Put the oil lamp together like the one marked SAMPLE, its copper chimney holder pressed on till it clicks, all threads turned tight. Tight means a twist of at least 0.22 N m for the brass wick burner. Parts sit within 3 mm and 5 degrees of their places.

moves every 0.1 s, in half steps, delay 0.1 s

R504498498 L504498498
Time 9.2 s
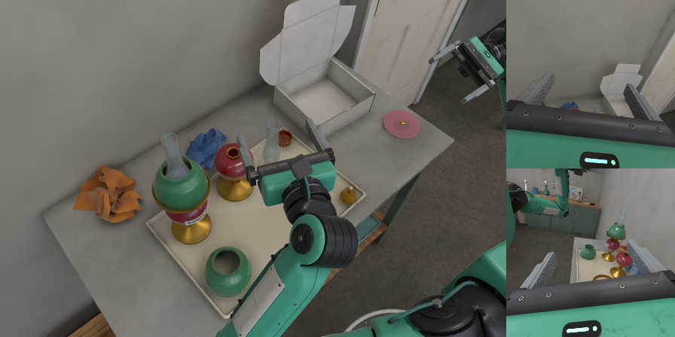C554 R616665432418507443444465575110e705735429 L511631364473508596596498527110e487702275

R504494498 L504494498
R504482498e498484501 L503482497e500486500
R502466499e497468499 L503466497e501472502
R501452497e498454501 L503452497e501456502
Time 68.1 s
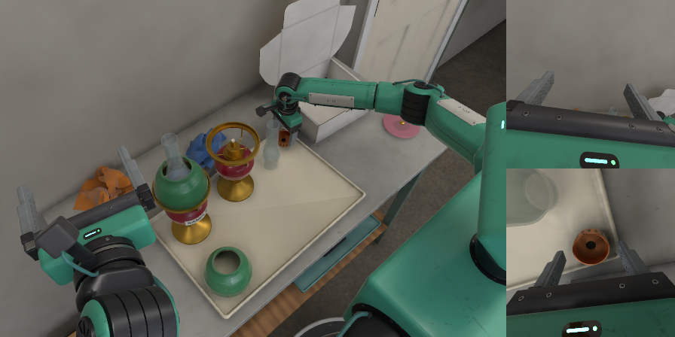C554 R528768474500600500446500584082e612691438 L447604324453508588588498548110e444675232

R502520499
R502512499
R504504498500500500500
hold
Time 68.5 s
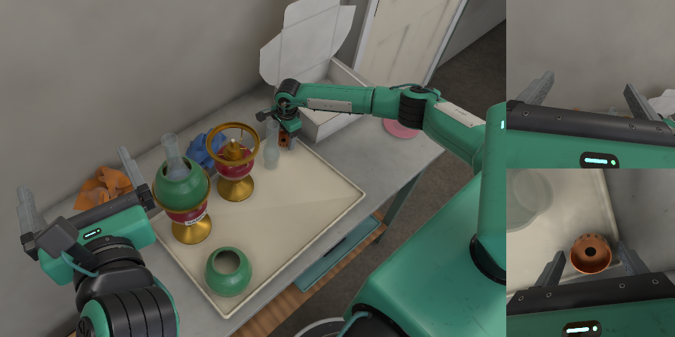C554 R528772474500600500446500584082e611692438 L447604324453508588588498548110e444675232

hold
R504502498499500498460
R504502498499500498460
R503502497498500501460
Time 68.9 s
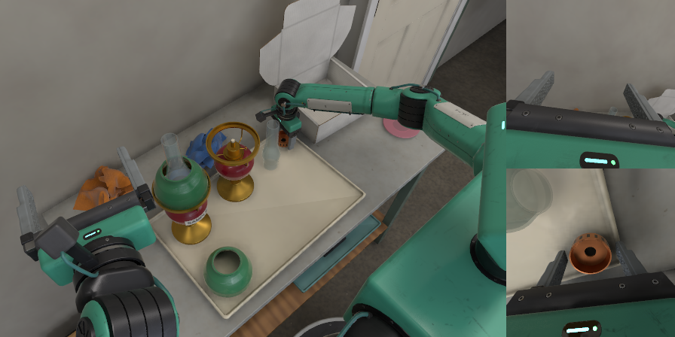C554 R528772474500600501446500584059e611692438 L447604324453508588588498548110e444675232

R503502497498500501460
R503502497497500499490
R503502497499500498490
R503502497500500500490
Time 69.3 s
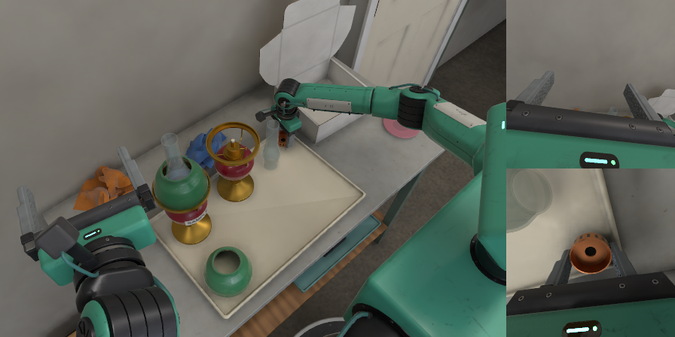C554 R528772474500600500446500584058e611692438 L447604324453508588588498548110e444675232

hold
hold
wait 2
R504488498
R500472500498498501500
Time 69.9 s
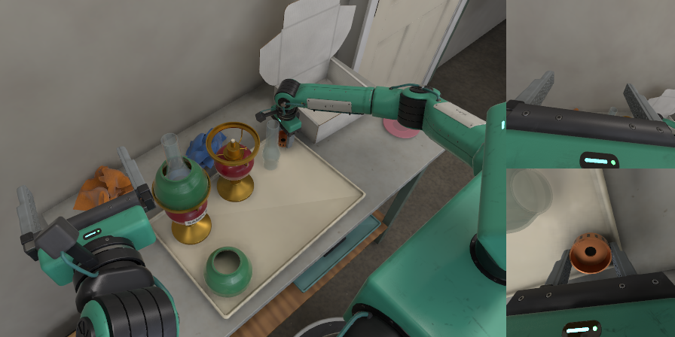C554 R528771474500600500446500584058e611692438 L447604324453508588588498548110e444675232

R489440505498488501500
R478414505500476500500
R465390505500464500500
R457380500500454500500
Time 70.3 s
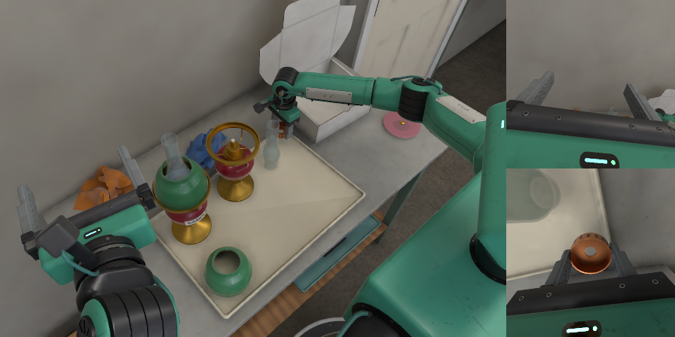C554 R524756475500600500434500575058e609685441 L447604324453508588588498548110e444675232

R452374494500448500500
R448374484500442500500
R446380474500440500500
R443386461500438500500
